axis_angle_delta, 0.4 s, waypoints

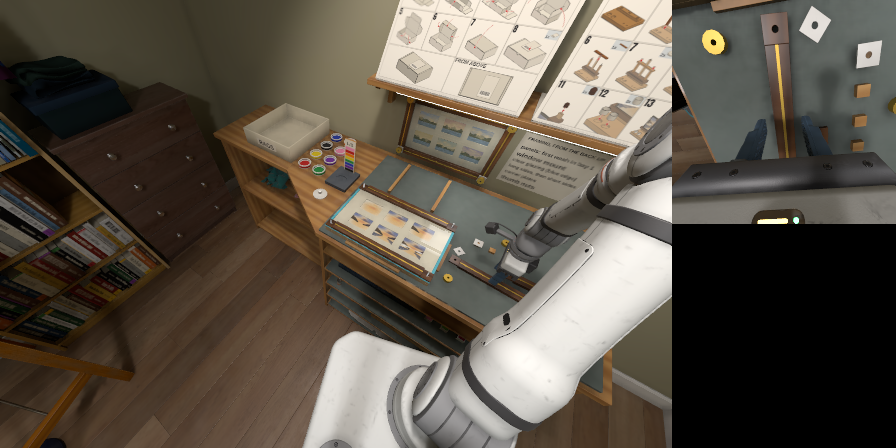R 449 -175 877, 0 0 -100, 93 -36 0, 44. Base. Camera -4 173 1526, 59 19 -78, 30 -95 0

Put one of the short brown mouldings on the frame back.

position: 0.0 0.1 -3.4
base: 0.0 0.0 0.0
